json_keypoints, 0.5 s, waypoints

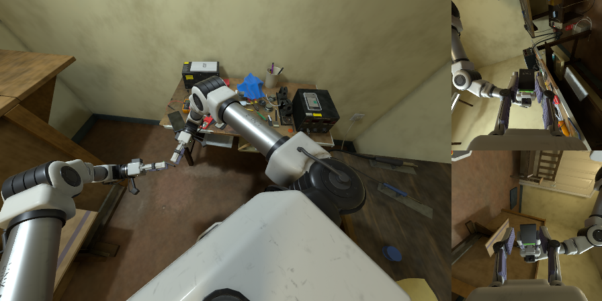R 519 -61 126, -52 82 -25, -31 9 95, 48. L 526 -3 126, -43 -90 -8, 32 -7 -94, 33. Camera 113 -42 739, 43 -33 -84, -60 -80 0
{"right": {"points": [581.7, -159.0, 155.7, 529.8, -64.1, 93.5, 508.8, -57.8, 157.9]}, "left": {"points": [576.7, 105.3, 135.3, 534.1, -4.8, 101.4, 517.1, -0.9, 151.2]}}

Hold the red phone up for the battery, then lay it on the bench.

{"right": {"points": [603.7, -197.6, 177.0, 539.1, -142.5, 84.6, 532.1, -100.1, 143.7]}, "left": {"points": [591.8, 91.9, 152.9, 541.5, -14.1, 125.8, 538.6, -15.9, 146.0]}}
